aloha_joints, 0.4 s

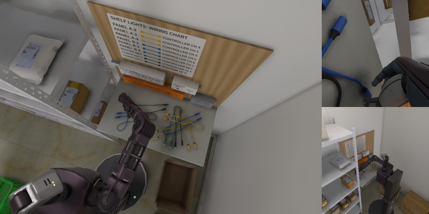R joints 93 9 -138 76 -10 -7 76, 600 43 874, 56 -4 -83, 7 100 0, 13, tips 12 21 105, 13 57 105, 5 37 61, -8 34 53, -18 34 47. Torso joints 698. Base. Camera 250 -314 1977, 31 10 -94, 31 -95 1
[1.631, 0.165, -2.416, 1.332, -0.167, -0.115, 1.323, 0.16, 0.012, 0.021, 0.105, 0.013, 0.057, 0.105, 0.005, 0.037, 0.061, -0.008, 0.034, 0.053, -0.018, 0.034, 0.047, 0.698, 0.000, 0.000, 0.000]

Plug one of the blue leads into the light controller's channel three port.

[1.691, 0.214, -2.399, 1.475, -0.226, -0.251, 1.260, 0.15, 0.012, 0.022, 0.105, 0.013, 0.056, 0.105, 0.005, 0.037, 0.063, -0.008, 0.034, 0.055, -0.018, 0.034, 0.049, 0.698, 0.000, 0.000, 0.000]
